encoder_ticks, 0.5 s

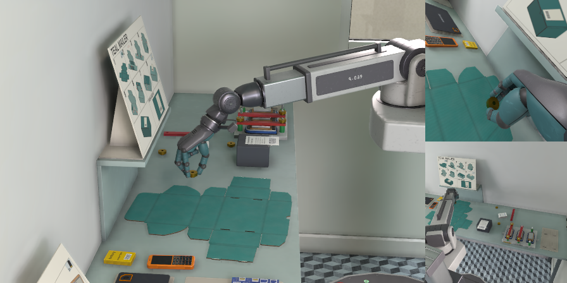R joints -28 83 111 3 -45 -5, 653 352 123, 0 1 -100, 85 52 1, 21, tips 15 27 122, 24 64 123, 5 64 123, -8 28 65, -17 31 57. Torso joints 697. Base. Camera 250 2149 941, 17 -91 -37, -98 -19 0
1726,2990,111,2084,1531,1995,21,15,27,122,24,64,123,5,64,123,-8,28,65,-17,31,57,697,0,0,2048

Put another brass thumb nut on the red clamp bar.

1865,2983,59,2195,1511,1799,6,17,44,117,23,54,121,6,55,120,-8,28,65,-16,30,58,697,0,0,2048
